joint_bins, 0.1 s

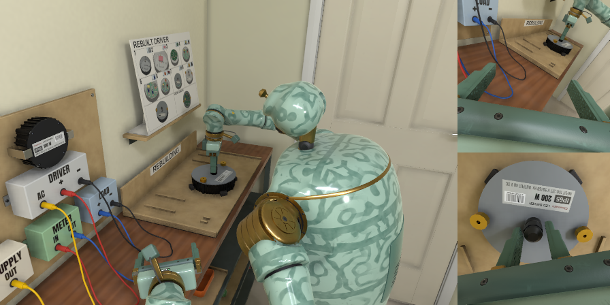R joints 103 45 -81 98 -132 121 165, 551 -234 90, 1 0 -100, -43 90 -1, 35. L joints -40 34 61 144 -69 66 -71, 328 301 147, 63 -75 -19, -75 -65 10, 110. Torso joints 203. Base. Camera -96 767 677, 46 -79 -40, -86 -51 3

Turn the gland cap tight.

129 128 126 127 130 127 118 99 128 128 128 128 128 128 128 255 128 128 128 128
